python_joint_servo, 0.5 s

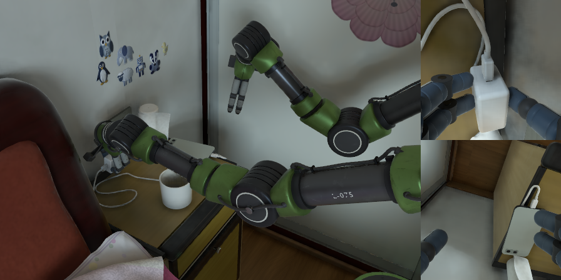R joints -10 39 95 -41 -107 -121, 681 -182 164, 18 3 -98, -39 92 -4, 82, tips 0 -50 145, 12 49 146, -12 49 147. L joints -1 50 48 24 -36 165, 887 147 70, 37 -24 -90, 91 -12 40, 25, tips 0 20 145, 12 -24 146, -12 -21 147. Torso joints 275. Camera 128 825 827, 44 -69 -58, -84 -54 -1
right.servo_j([-0.181, 0.672, 1.657, -0.717, -1.869, -2.105])
right.gripper.move(0.082)
right.move_thumb(0.000, -0.050, 0.145)
right.move_index(0.012, 0.049, 0.146)
right.move_middle(-0.012, 0.049, 0.147)
left.servo_j([-0.019, 0.879, 0.832, 0.414, -0.634, 2.876])
left.gripper.move(0.025)
left.move_thumb(0.000, 0.020, 0.145)
left.move_index(0.012, -0.024, 0.146)
left.move_middle(-0.012, -0.021, 0.147)
torso.move(0.275)

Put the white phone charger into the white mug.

right.move_thumb(0.000, -0.051, 0.145)
left.servo_j([-0.081, 0.613, 1.386, 0.343, -0.833, 2.535])
left.gripper.move(0.010)
left.move_thumb(0.000, 0.008, 0.141)
left.move_index(0.012, -0.013, 0.143)
left.move_middle(-0.012, -0.011, 0.143)
